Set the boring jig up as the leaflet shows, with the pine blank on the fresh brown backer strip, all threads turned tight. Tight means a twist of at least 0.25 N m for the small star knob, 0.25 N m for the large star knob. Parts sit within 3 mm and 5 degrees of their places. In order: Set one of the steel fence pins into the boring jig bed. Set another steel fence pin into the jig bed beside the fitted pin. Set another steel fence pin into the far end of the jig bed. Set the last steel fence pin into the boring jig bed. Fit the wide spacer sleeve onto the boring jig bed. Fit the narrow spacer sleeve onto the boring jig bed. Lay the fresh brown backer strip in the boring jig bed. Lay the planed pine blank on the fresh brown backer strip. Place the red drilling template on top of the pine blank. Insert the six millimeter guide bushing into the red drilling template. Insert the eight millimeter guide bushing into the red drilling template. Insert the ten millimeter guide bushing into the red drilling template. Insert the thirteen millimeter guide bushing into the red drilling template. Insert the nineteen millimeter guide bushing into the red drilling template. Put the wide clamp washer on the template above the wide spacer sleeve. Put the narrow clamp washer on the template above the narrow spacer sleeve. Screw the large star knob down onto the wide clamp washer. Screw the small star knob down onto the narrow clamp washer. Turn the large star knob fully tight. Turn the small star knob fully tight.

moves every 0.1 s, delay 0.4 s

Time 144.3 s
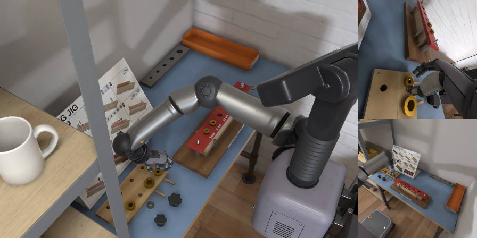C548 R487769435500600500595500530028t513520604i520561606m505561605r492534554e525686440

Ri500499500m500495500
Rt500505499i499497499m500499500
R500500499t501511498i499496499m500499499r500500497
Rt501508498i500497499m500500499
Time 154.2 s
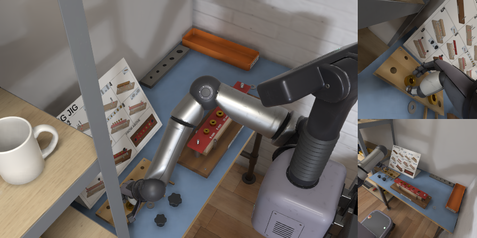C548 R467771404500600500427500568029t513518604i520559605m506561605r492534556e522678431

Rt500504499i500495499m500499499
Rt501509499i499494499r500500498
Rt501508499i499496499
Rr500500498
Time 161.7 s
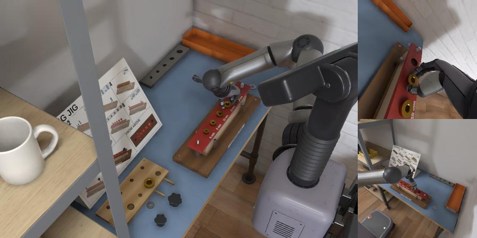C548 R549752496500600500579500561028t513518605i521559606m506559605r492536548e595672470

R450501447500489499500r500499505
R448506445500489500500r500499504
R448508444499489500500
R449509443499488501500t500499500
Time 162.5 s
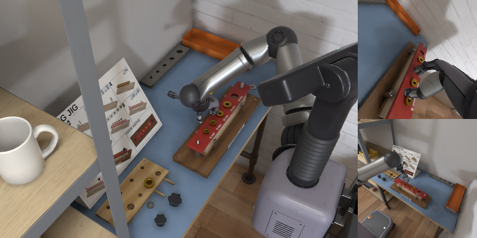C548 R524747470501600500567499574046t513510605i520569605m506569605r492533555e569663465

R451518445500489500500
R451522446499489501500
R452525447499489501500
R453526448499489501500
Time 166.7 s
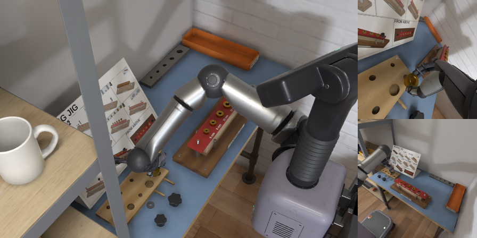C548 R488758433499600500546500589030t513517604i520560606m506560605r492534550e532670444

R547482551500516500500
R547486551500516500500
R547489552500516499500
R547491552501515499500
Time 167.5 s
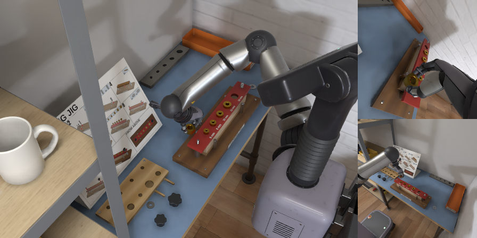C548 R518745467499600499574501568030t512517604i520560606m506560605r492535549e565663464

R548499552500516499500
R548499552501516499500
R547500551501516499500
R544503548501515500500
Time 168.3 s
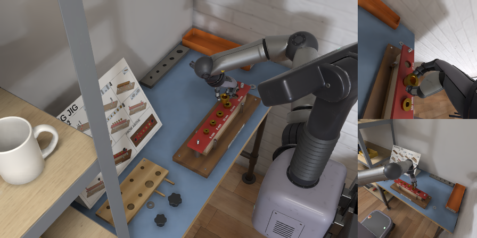C548 R549744501500600499593501538030t512517604i520561606m506560605r492535549e594672470

hold
hold
hold
hold
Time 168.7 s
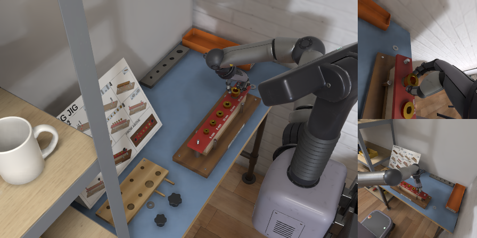C548 R557748509499600500595501530030t512517604i520561606m506560605r492535549e597675471

hold
R499499498
hold
R499499498
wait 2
R499499498
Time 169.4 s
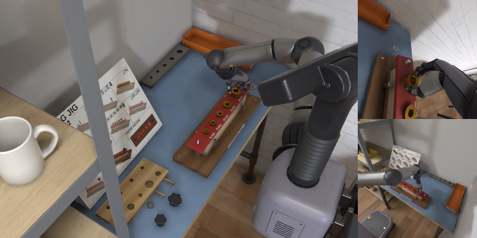C548 R557748509500600500595500530030t512517604i520561606m506560605r492535549e596675471

R499500497
R499501497
hold
R500501498
R500501499
R500503499
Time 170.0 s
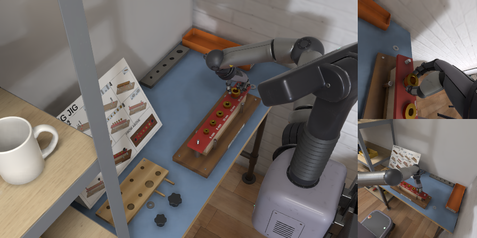C548 R557749509500600500595500530030t512517604i520561606m506560605r492535549e596675471

R500505499
hold
hold
hold
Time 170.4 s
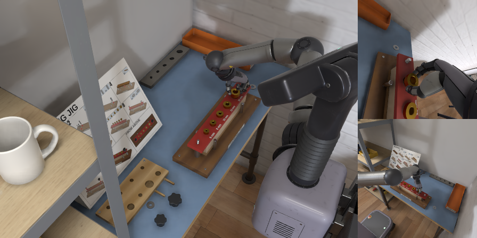C548 R557749509500600500595500530030t512517604i520561606m506560605r492535549e596675471

R500501498
hold
hold
R500495499
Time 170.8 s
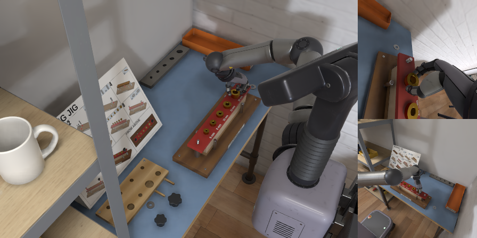C548 R557750509500600500595500530030t513518604i520561606m506560605r492535549e596675471

R500489499
R500489499
hold
hold
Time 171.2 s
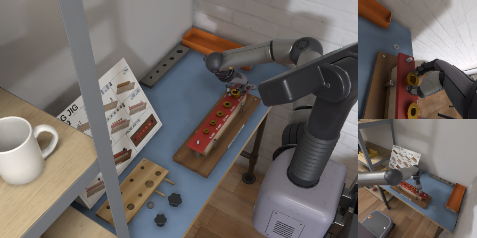C548 R557751509500600500595500530030t513518604i520561606m506559605r492535549e596675471

hold
hold
R499500499
R499501499
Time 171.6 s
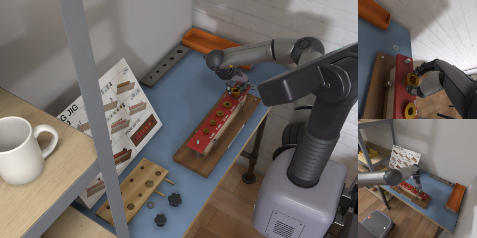C548 R557748509499600500595500530030t513518604i520561606m506559605r492535549e597675471

R499502499
R499503499
R500504499
R500506499
hold
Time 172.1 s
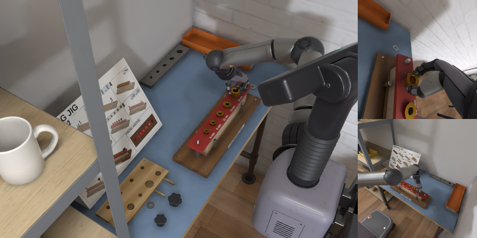C548 R557749509500600500595500530030t513518604i520561606m506559605r492535549e596675471

hold
hold
hold
R499500499
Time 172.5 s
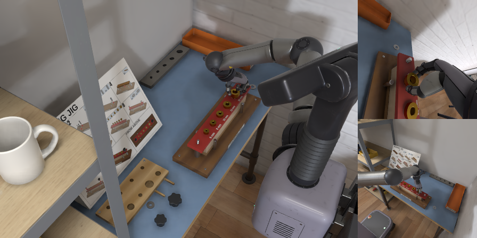C548 R557751509500600500595500530030t513518604i520561606m506559605r492535549e595675471

hold
hold
R499499498
hold
R500499497
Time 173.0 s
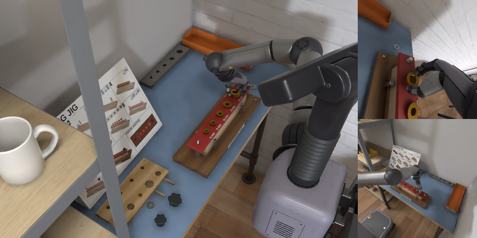C548 R557751509500600500595500530030t513518604i520561606m506559605r492535549e595675471

hold
R501500498i500495499m499497499r500501499
hold
R501500500
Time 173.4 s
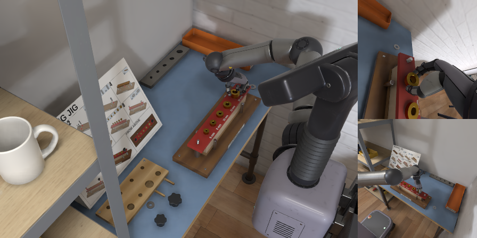C548 R557750509500600500595500530030t513518604i520561606m506560605r492535549e595675471

hold
hold
R500500500
hold
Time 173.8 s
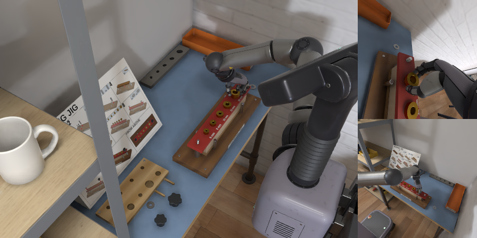C548 R557750508499600500595500530029t513518604i520561606m505559605r492536548e596675471

R499499500
hold
R498499499
hold
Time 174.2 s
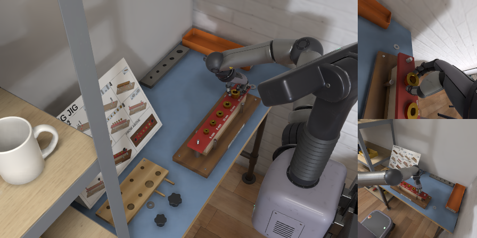C548 R557751509499600500595500530029t513518604i520561606m505559605r492536548e596675471

R499499498
R500499498
hold
hold
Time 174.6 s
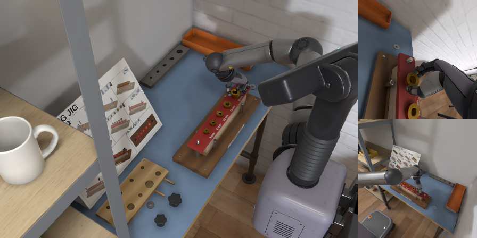C548 R557751509500600500595500530029t512518604i520561606m505559605r492536548e595675471

R500502498
R500505498
hold
hold
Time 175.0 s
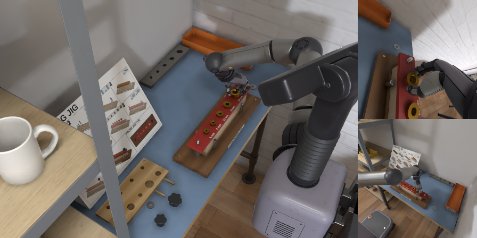C548 R557751509500600500595500530029t513518604i520561606m505559605r492536548e595675471

hold
hold
Rt500505500i499496499m500498500
Rt500502500i500499500m500499500
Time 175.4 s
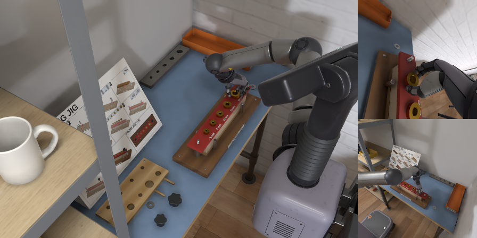C548 R557752509500600500595500530029t513518604i520561606m505559605r492536548e595676471

Rt500499500i500501500m500501500
R500498499t500498500i500502500m500502500
R500493499t500497500i500503500m500503500
R500489499t500496500i500504500m500504500e504501500
R500486499t500494500i500506500m500507500r500499503e505499499
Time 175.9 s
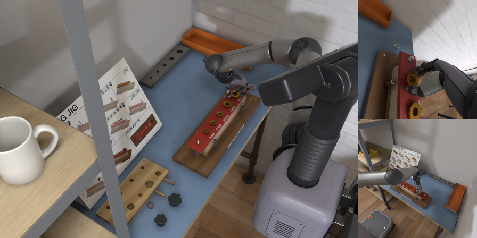C548 R557752508500600500595500530030t512517605i520561606m505560605r492536548e595676471

R500486499m500506500r500499504e505499499
R500489499r500499505e503498499
Rr500499504e501500500
Rr500499503
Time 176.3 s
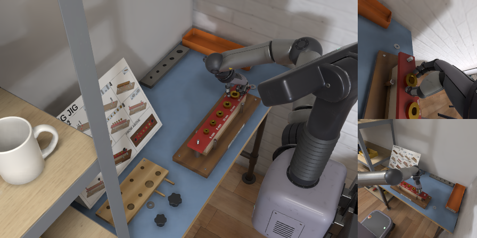C548 R557750508500600500595500530038t512514605i520565606m505564605r492536548e596675471

hold
Rr500500501
hold
Rt500499500i499501500
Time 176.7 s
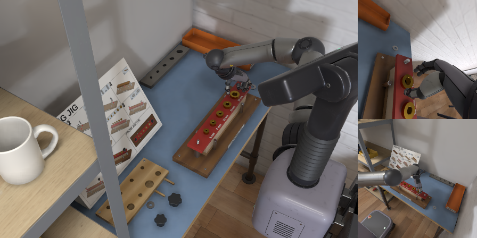C548 R557747508499600500595500530046t512510605i520569606m505569605r492534554e597675471

Rt500495501i498506501m500491496
Rt500488500i495513500m499475483
Rt500483499i495517499m500470467
Rt501485498i495513497m501480464
Ri497507498m501492479
Rm500498492
Rm500500496
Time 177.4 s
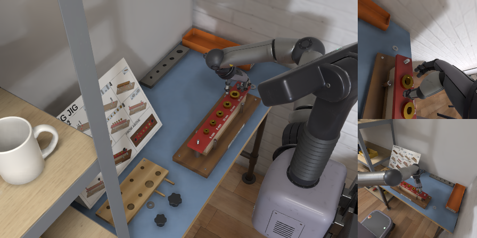C548 R557747508500600500595500530050t512502605i517579606m504550594r492534555e597675471

hold
R503499505t499507501i499490499
R510500515500498500500t500511498i500483490
R519501529500496500500t500512494i500484487
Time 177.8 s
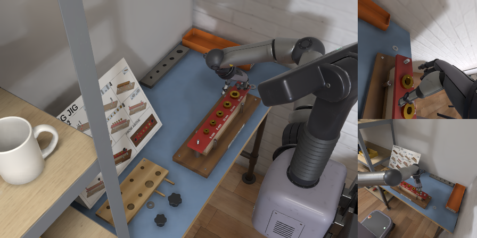C548 R557747508500600500595500530060t513490603i513589604m505536566r492534555e597675471

R528503542500494500500t500512487i500489489
R533507550500493500500t500511489i500497496
R536512554500493499500t500507494
R535522552500493499500t500501500i501497499m500500499
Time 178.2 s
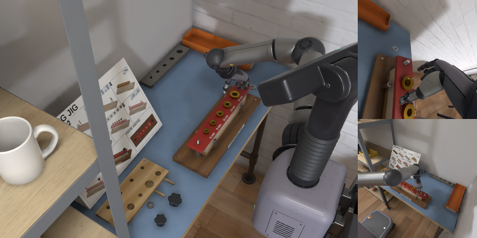C548 R558747511500600500595500531044t513499603i513574599m505537563r492534555e598676471

R532534547501494499500t499499500i500498500
R528544541501494500500
R524550536501495500500t500504498i500497499m500500498r500500499
R519548530501495500500t501503498i500499500m500500501r500500501
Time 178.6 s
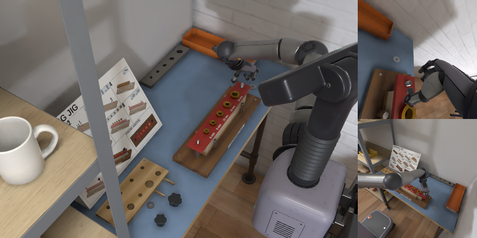C548 R569750527500600499593501538029t513511592i513568592m505537563r492534555e600680471

R514542522t500501500i500498500m500499500r499500500
R508531513t500500499i500501500m500500501r500500501
Rt500501499i500501500
R501507501
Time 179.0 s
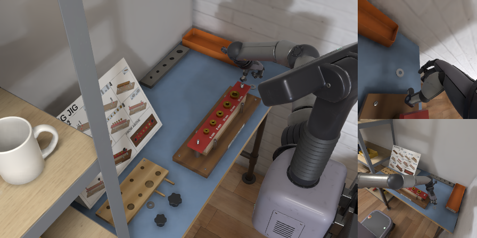C548 R578764540500600499590500543027t513511592i513564591m505537561r492534555e592686473

hold
hold
hold
R500505499
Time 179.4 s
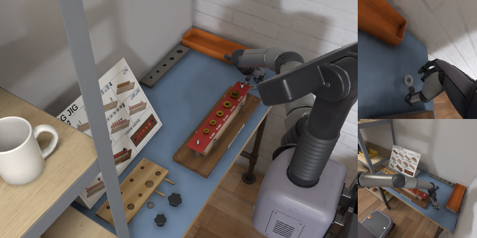C548 R581774545500600499589500545025t513513590i513565591m505537562r492534556e587691474

R500510499500499500500t500503500i500496500
R500514499t501503500i501495500
R500513499t501503500
R500509499t501502500i501495500
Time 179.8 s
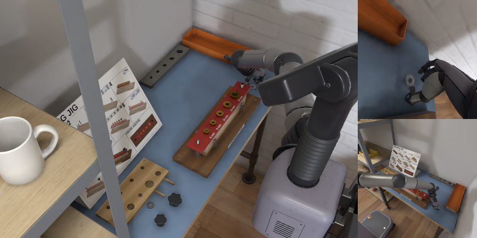C548 R581775545500600500589500545025t513513590i513565591m505537562r492534556e587692474

Rt500502500i500495500
Rt500502500i500495500
R500498499t500504500i500495500
Rt501504500i501495500
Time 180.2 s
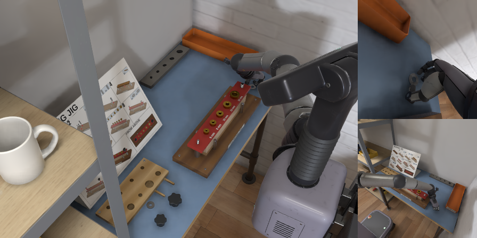C548 R581779545500600499589500546019t514517590i514560591m505537562r492534556e585695474

Rt500499500i500499500
Rt500502499i501497498m500500499r500500499
Rt500503499i501496498m500500497r500500497
Rt500505499
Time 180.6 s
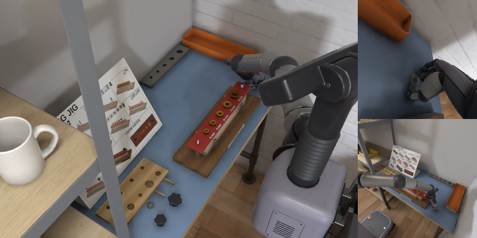C548 R581779545500600500589500546014t514519591i514555592m505537562r492534556e584695474

Rm500500497
Ri500495498m500500497r500500498
Rr500500498
Rm500500497r500500498
hold
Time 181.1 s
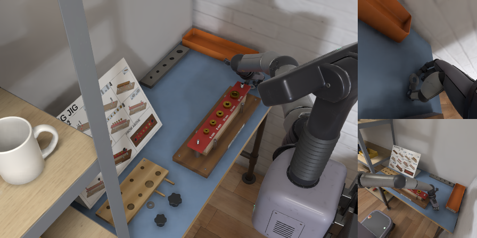C548 R581779545500600500589500546013t514520591i515556592m505537560r492534553e584695474

R500498499m500500498r500500498
hold
R500497499
Rt499503498m500501499r500501499
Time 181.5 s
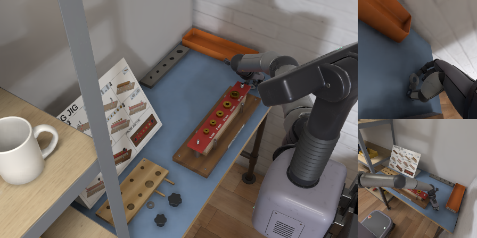C548 R581779545500600500589500546013t514520591i514556592m505537556r492534551e584695474

R500496498
R500495498
R500485498
R498474495
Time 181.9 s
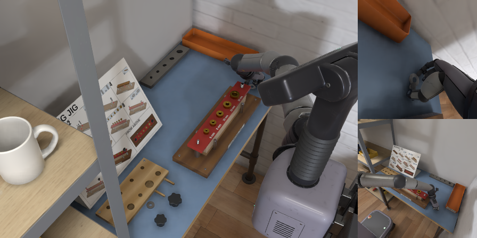C548 R581779545500600499589500546013t514520591i514556592m505537554r492534549e585694474

R492459486501503500500
R485449476500505500500
R479444466500507500500
R475445460500508500500
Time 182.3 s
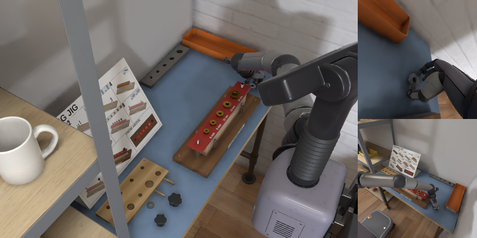C548 R581775545500600500589500546014t514520591i514556592m505538554r492535549e587692474

R472452455500509500500
R470462452500510500500
R474478457500509500500
R480491467500507499500
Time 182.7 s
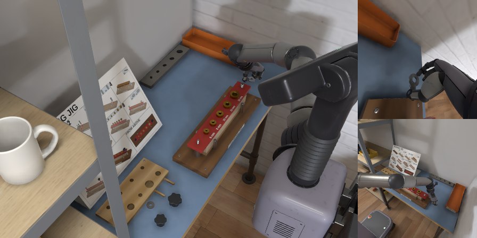C548 R576759536500600500592500540014t514520591i514556592m505538554r492535549e596683472

R488499480
R494501490
hold
hold
